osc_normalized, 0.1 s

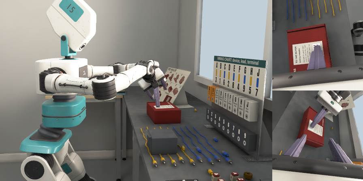R 542 42 195, 29 76 -58, 81 13 57, 80. L 550 180 94, 12 -41 -90, -98 -17 -5, 0. Base. Camera 456 -1409 444, -2 99 -16, 100 2 1

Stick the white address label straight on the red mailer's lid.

[0.000, 0.000, 0.000, 0.000, 0.000, 0.000, -0.25, 0.001, 0.003, 0.010, -0.002, -0.005, 0.001, 1.00, 0.000, 0.000, 0.000]
